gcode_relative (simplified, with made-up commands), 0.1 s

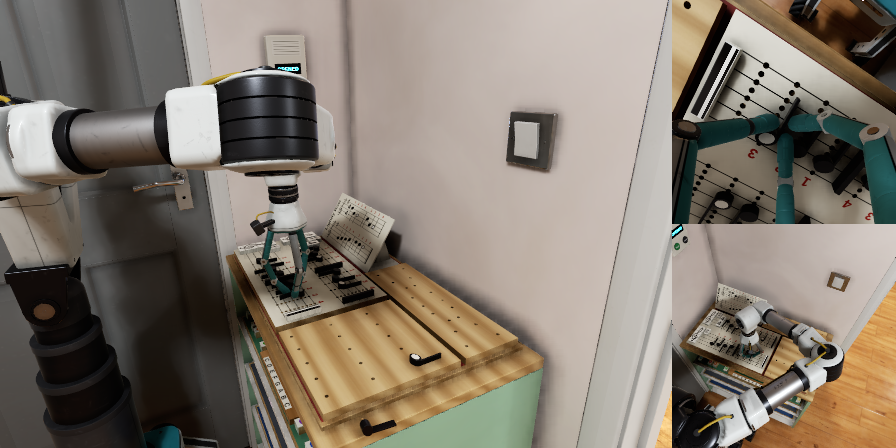R 451 -89 826, -1 -2 -100, -8 100 -2, 10, tips 0 -12 199, 9 6 200, -9 7 199. Base. Camera 280 -841 1249, 33 88 -34, 93 -37 -5

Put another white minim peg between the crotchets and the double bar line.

G91 G1 X-0.2 Y0.0 Z4.7 A0.0 B0.0 C0.0 S11.1
M100 (index) 1.6 0.4 -0.2
